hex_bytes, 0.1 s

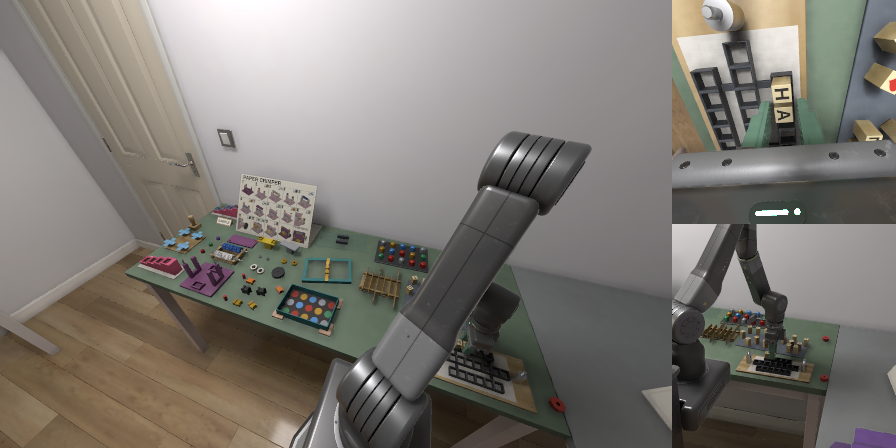R 399 711 325, 0 100 0, 33 0 94, 26. Base. Camera 751, 0 60 80, 100 0 0

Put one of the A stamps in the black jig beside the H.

8028037FA800800800B5B800800800
